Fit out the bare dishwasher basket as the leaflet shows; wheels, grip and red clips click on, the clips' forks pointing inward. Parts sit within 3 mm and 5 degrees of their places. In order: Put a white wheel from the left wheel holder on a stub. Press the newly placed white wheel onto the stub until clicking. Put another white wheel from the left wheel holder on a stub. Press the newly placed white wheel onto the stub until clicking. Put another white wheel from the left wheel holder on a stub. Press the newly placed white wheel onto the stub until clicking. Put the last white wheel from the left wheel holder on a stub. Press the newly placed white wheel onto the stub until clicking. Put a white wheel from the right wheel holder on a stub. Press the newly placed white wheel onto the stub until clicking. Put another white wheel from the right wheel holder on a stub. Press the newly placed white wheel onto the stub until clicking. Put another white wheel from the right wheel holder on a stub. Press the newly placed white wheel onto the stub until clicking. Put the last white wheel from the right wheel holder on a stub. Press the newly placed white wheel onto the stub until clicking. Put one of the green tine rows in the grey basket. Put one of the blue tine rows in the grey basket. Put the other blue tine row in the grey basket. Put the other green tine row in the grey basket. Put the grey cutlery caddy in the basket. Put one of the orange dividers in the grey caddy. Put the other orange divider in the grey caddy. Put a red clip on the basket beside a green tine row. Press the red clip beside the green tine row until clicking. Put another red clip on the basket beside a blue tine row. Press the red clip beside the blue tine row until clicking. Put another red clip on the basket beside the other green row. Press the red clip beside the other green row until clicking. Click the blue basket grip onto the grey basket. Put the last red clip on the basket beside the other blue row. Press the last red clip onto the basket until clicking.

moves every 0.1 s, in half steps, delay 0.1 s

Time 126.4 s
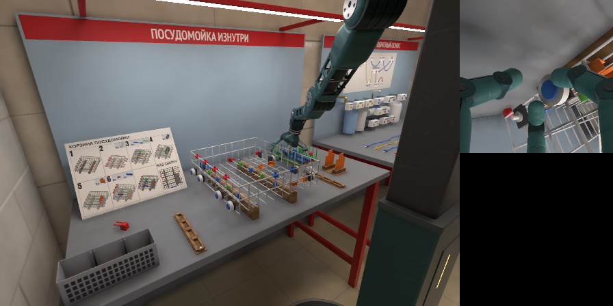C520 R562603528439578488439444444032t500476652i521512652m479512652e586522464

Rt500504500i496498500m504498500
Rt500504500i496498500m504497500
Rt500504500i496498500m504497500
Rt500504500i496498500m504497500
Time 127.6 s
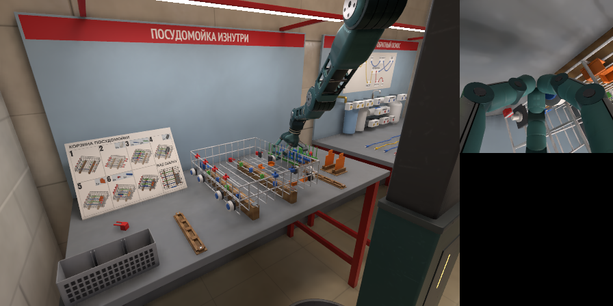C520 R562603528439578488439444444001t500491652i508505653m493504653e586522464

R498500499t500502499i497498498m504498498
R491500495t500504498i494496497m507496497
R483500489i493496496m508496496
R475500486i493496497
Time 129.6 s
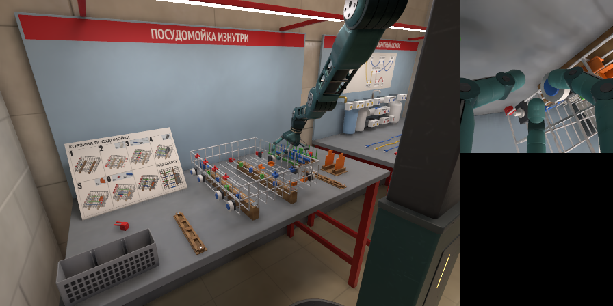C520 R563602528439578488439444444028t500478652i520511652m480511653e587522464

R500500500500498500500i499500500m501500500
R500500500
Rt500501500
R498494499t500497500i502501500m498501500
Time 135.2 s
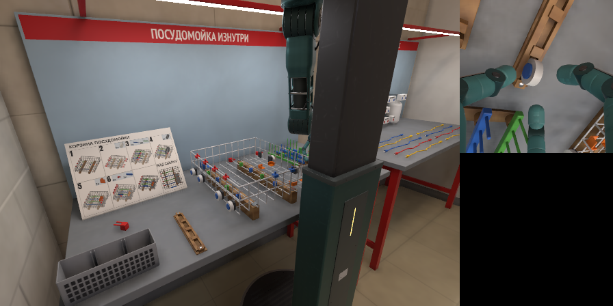C520 R606604515477593471416466457048t500468652i528516652m472516653e571544467

hold
R499528502
R499552502500502500500
R499554502
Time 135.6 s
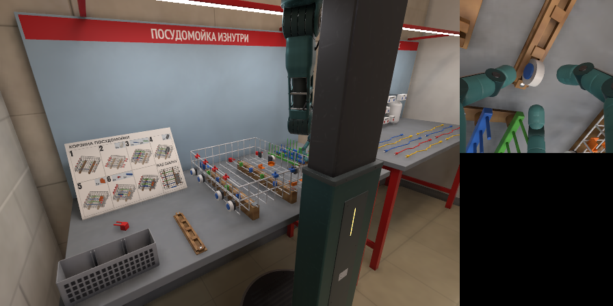C520 R605607515477593471417466457048t500468652i528516652m472516653e571544467

R499540502t500503500i498499500m503498500
R500524500t500505500i493496500m505497500
R500510500t500505500i491495500
Rt500505500i496498500m505497500
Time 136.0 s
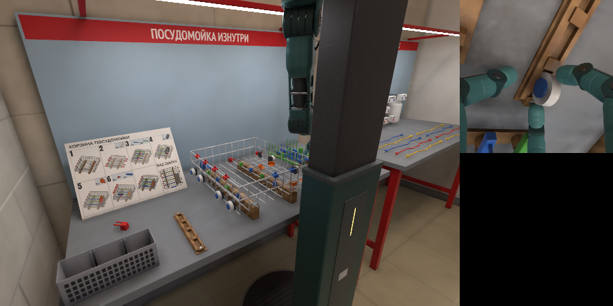C520 R605615515477593471416466457041t500472652i525514653m474515653e571544468

Rt500505500i500500499m501499500
Rt500501500i498499499m502499499
Rt500502498i493496497m507496497
Rt500506497i487492495m513493495
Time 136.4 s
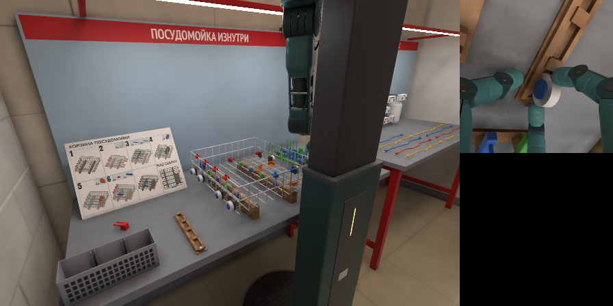C520 R605615515477593472416466457037t500476652i523513652m475514653e571544468

Rt500511495i482489492m518490492
hold
hold
R501496498i483490492
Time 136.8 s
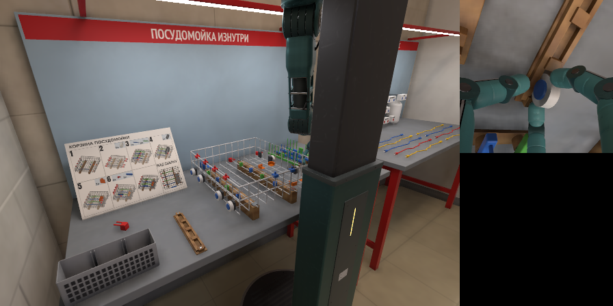C520 R605615515477593472416466457027t500486648i521512652m477514652e571544468

R501490498
R500480500
R500472500
R500468500
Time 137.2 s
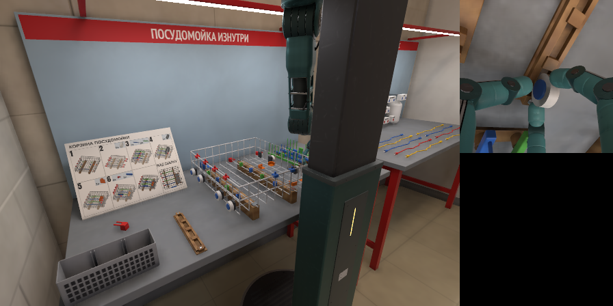C520 R605612515477593472416466457027t500487647i521512652m476514652e571544467

R500470500
R500482500
hold
R500500500
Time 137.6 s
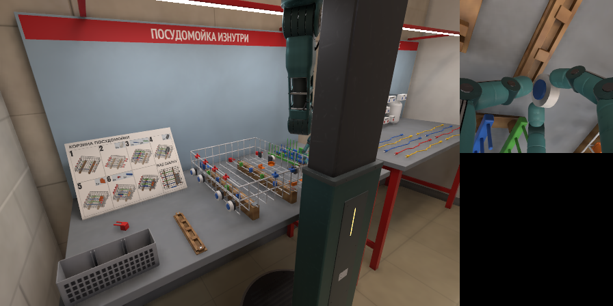C520 R605607515477593472416466457027t500487647i521512652m476514652e570544467

hold
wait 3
R476474492502500501500
R451448488506502502500
R429438493506502502500
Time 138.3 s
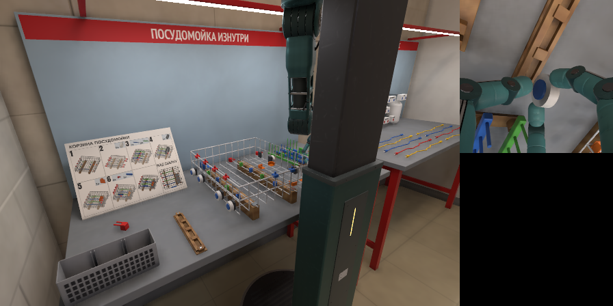C520 R602603514477593472416466457027t500487647i521512652m476514652e568545464

R415442505505500504500
R407452522505500504500
R406466536505502504500
R409486551505502504500
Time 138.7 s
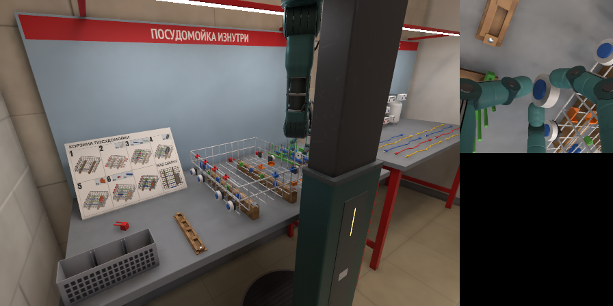C520 R585592516475594477416467456027t500487647i521512652m476514652e564546461

R415502560504502505500
R418516566504502505500
R423524569
R426532572505500504500
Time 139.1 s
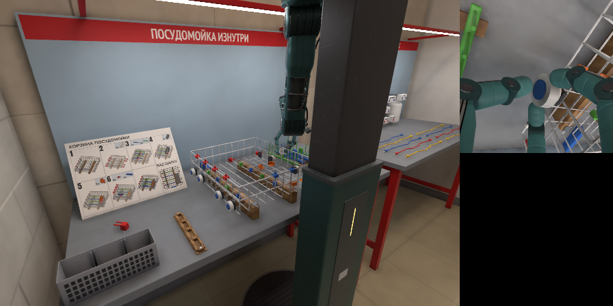C520 R567594529473594480417467456027t500487647i521512652m476514652e562544470

R430534570505500504500
R440534560505500504500
R455528548
R475518529
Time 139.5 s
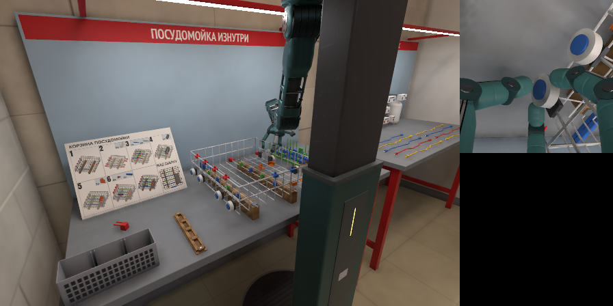C520 R553601543471594482417466455027t500487647i521512652m476514652e558541481

hold
hold
R501498498
hold
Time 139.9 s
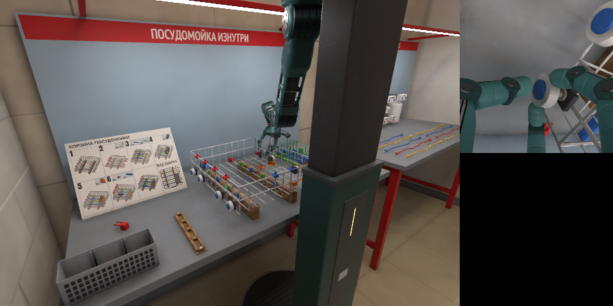C520 R551602545471594482417466455027t500487647i521512652m476514652e558540482

hold
hold
hold
hold
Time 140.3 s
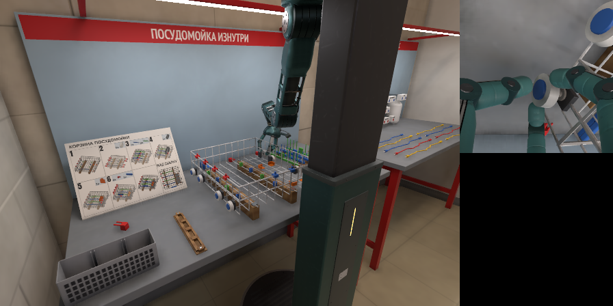C520 R551602545471594483417466455027t500487647i521512652m476514652e558541482

R497500498
R494500498503500500500
R492500497
R494500495
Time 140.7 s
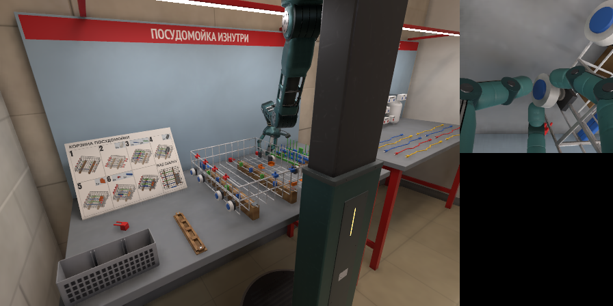C520 R550602545471594484417467455027t500487647i521512652m476514652e558541481

R494500495
R492500497
R492500497
R494500498
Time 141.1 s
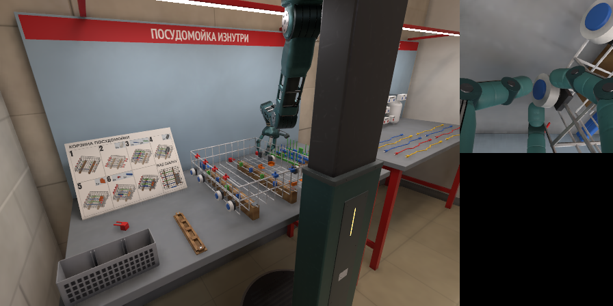C520 R549602544471594484417467455027t500487647i521512652m476514652e557541480

R497500498
hold
hold
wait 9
R500502500492500514500t500499501
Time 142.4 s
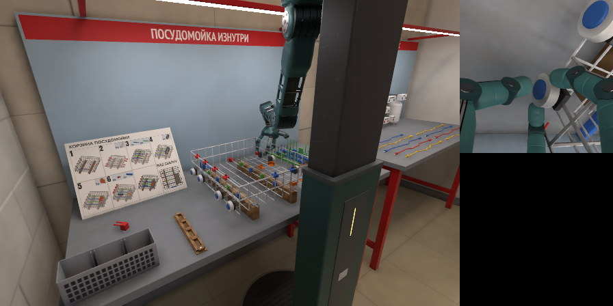C520 R548602544471594484417467455027t500487647i521512652m476514652e557541480

R498504499483500528500i484491493m516491493
R502506501480500535500t500495502i489494495m512493495
R502506501483500532500t500488504i499499499m503498499
R502504501490500520500t500484504i505503500m497502500
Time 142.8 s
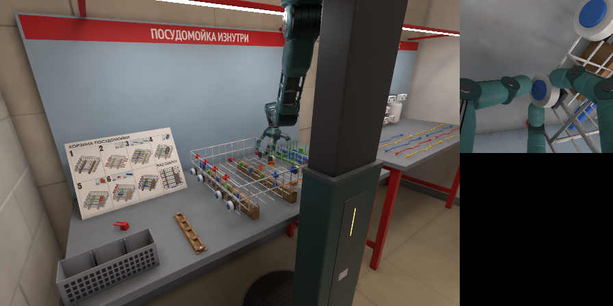C520 R548603544454585474426447459029t500484649i521512652m476514652e561538487

Rt500487503i506503500m496502500
R506500505i505503500m496502500
R515500509500500500500m498501500
R517500511i501501500
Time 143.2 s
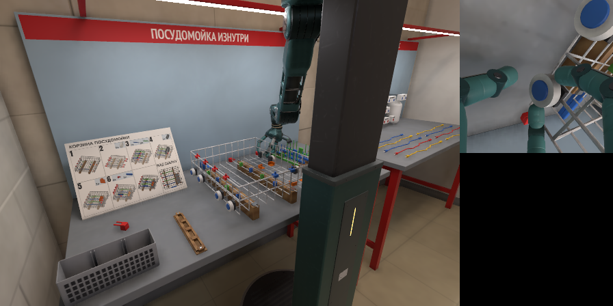C520 R549603544449581471429441461046t500469652i527516652m473516652e562537489

R513500510
hold
R502500501
hold
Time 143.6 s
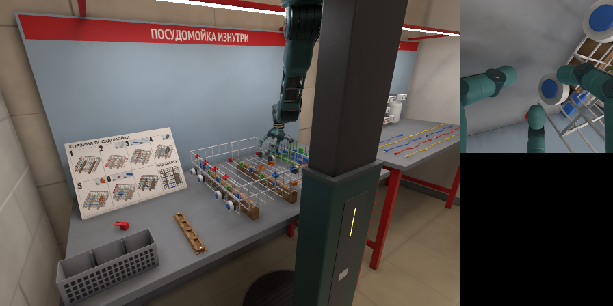C520 R551603546449581471429441461047t500469652i528516652m472516652e563536491

Rt500505500i496498500m504498500
hold
Rt500505500m504498500
Rt500505500i496498500m504498500
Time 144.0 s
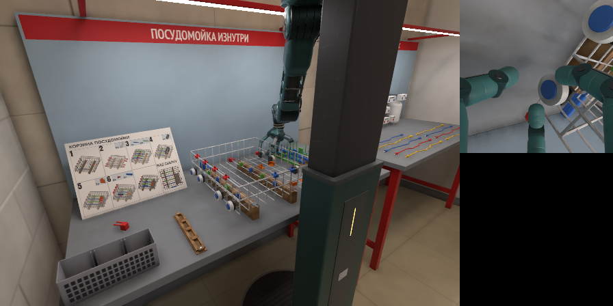C520 R551603546449581471429441461040t500473652i525514652m475514652e563536490

Rt500505500i496498500m504498500
Rt500505500i496498500m504498500
Rt500505500i496498500m504498500
Rt500505500i496498500m504498500
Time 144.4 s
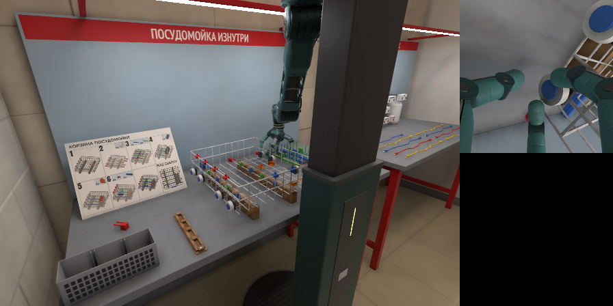C520 R551603546449581471429441461030t500479652i521512652m479512652e563536490

Rt500505500i496498500m504498500
Rt500505500i496498500m504498500
Rt500505500i496498500m504498500
Rt500505500i496498500m504498500
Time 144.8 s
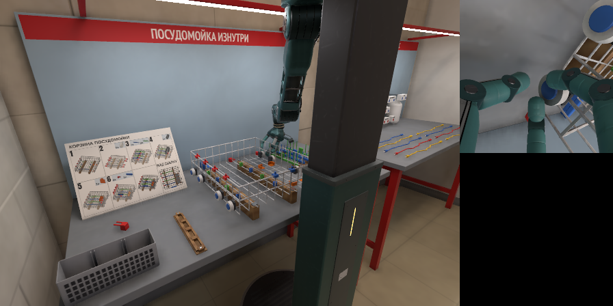C520 R551603546449581471429441461019t500485652i517510652m484509652e563536490

Rt500505500i496498500m504498500
Rt500505500i496498500m504498500
Rt500505500i496498500m504497500
Rt500505500i496498500m504497500
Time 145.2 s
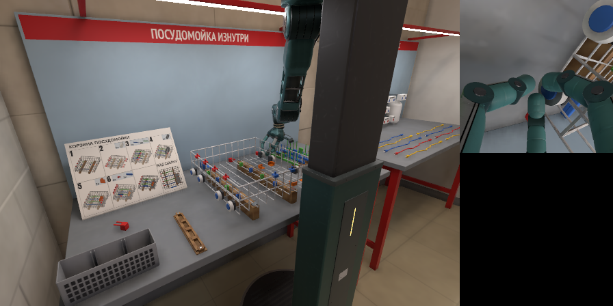C520 R551603546449581471429441461009t500491653i512507652m488507653e563536490

Rt500504500i496498500m505497500
Ri496497500m505497500
R496500499i495497500m505497500
R488500493i495497499m505497499
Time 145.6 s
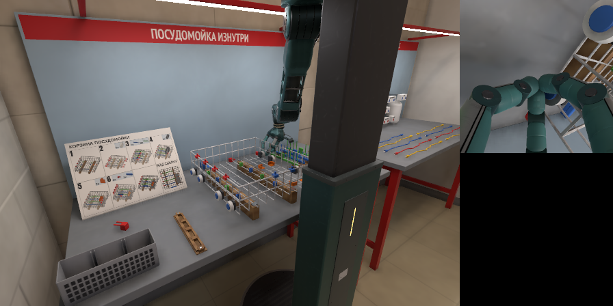C520 R551603546449581471429441461001t500494653i509505653m491505654e563536490

R481500488t500504498i496498498m505497497
R475500486t500506497i495497497m507496496
R468500480
R461502475
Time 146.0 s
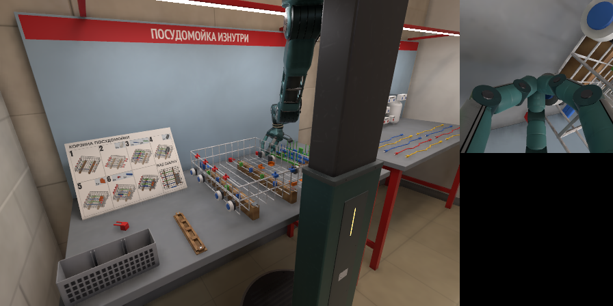C520 R550603545449582472428442461000t500493653i507504652m493504653e562538488

R458502473
R458502473t500505497
R469502481i497498498m505497497
R491502493
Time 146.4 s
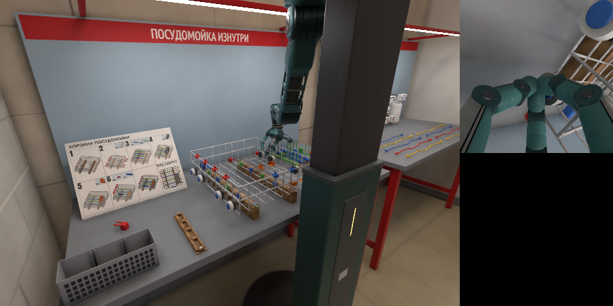C520 R549603545450582473428443461000t500493653i506504652m493504653e561538487

R504500501t500503498i499499499m503498498
R512492507t500495499i504502500m497502499
R517490508t500487499i511506500m490506499
Rt500485500i512507501m488507500
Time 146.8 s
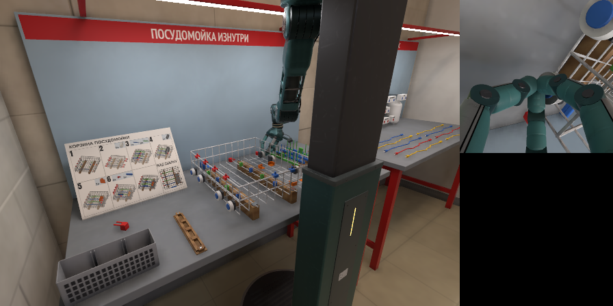C520 R550602546449581471429442461003t500491652i509505652m492505652e563536491

R512500504
Rt500495500i505503500
Rt500499500m498501500
hold
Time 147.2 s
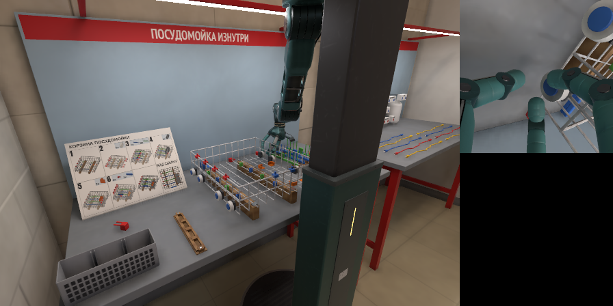C520 R552602546449581471429441461028t500478652i519511653m481511653e564536491

R496500499t500501500i499500500m501500500
R496500499
hold
hold
